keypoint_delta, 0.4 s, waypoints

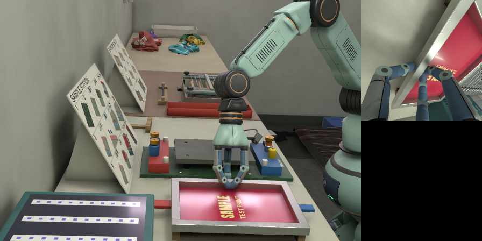R 147 507 1100, 2 94 -33, 2 -33 -94, 11, tips 0 -25 145, 5 6 146, -5 6 146. Base. Camera 561, 1 30 95, 100 -5 0

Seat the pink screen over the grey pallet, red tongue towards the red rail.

R496465546501501499501493484t500524489i472481474m527481474 B500500500
